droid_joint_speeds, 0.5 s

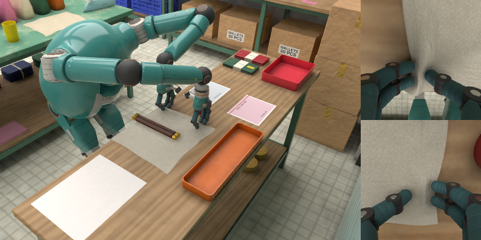R joints 133 20 -101 63 111 -73 -24, 554 97 16, 2 1 -100, -1 100 1, 26, tips 0 -21 144, 12 22 145, -12 21 145. L joints 135 61 -104 136 -87 66 9, 356 105 15, 0 0 -100, 0 -100 0, 13, tips 0 14 142, 12 -16 144, -12 -16 144. Torso joints 327. Base. Camera 1118 -867 867, -46 66 -60, 81 59 3

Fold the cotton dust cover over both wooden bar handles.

[0.00, 0.04, 0.00, 0.06, -0.01, 0.01, 0.01, 0.93, 0.000, 0.004, -0.001, 0.000, -0.005, 0.000, 0.000, -0.008, -0.001, 0.00, -0.05, 0.02, -0.03, 0.00, 0.00, 0.03, 0.97, 0.000, -0.008, -0.001, 0.000, 0.004, -0.001, 0.000, 0.004, -0.001, 0.000, 0.000, 0.000, 0.000]
